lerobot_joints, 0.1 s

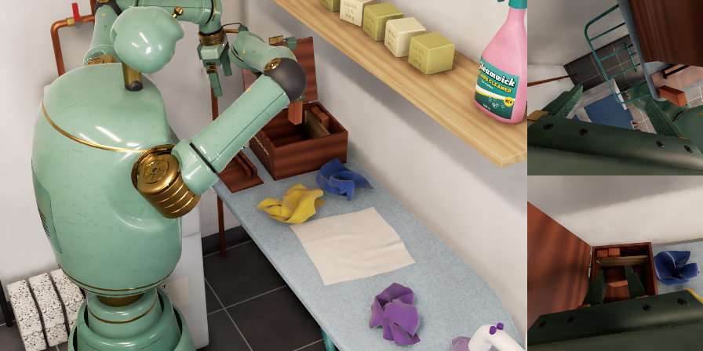R joints 131 -4 -105 92 -127 85 68, 536 104 1071, 66 8 -75, 13 -99 1, 34. L joints 130 75 -104 125 136 -106 50, 418 311 1031, 14 -10 -98, -57 -82 0, 110. Torso joints 265. Base. Camera -237 -1411 2016, 33 74 -58, 91 -42 -1
{"right_j1.pos": 130.6, "right_j2.pos": -3.7, "right_j3.pos": -105.0, "right_j4.pos": 91.6, "right_j5.pos": -127.4, "right_j6.pos": 84.9, "right_j7.pos": 67.9, "right_grip.pos": 31, "left_j1.pos": 130.0, "left_j2.pos": 74.5, "left_j3.pos": -103.6, "left_j4.pos": 125.4, "left_j5.pos": 135.8, "left_j6.pos": -106.2, "left_j7.pos": 49.5, "left_grip.pos": 100, "t1.pos": 265.0, "forward.pos": 0.0, "left.pos": 0.0, "turn_left.pos": 0.0}

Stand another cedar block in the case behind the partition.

{"right_j1.pos": 129.5, "right_j2.pos": -4.4, "right_j3.pos": -106.4, "right_j4.pos": 86.5, "right_j5.pos": -127.3, "right_j6.pos": 84.8, "right_j7.pos": 66.5, "right_grip.pos": 15, "left_j1.pos": 130.0, "left_j2.pos": 74.6, "left_j3.pos": -103.6, "left_j4.pos": 125.4, "left_j5.pos": 135.8, "left_j6.pos": -106.2, "left_j7.pos": 49.5, "left_grip.pos": 100, "t1.pos": 265.0, "forward.pos": 0.2, "left.pos": -0.1, "turn_left.pos": 0.0}
